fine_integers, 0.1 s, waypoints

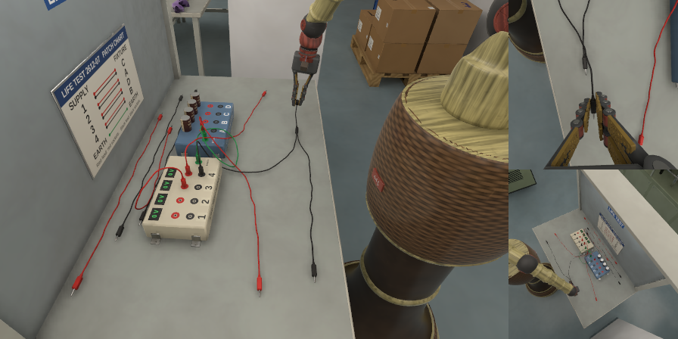R 281 -555 86, 10 3 -99, 96 -27 9, 11. Base. Camera 553 519 730, -7 -73 -68, -100 9 0
28058,-55471,8643,24741,18728,1586,1082,0,0,0

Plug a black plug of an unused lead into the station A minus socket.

30811,-54021,10945,25575,17565,4148,0,-80,-51,2
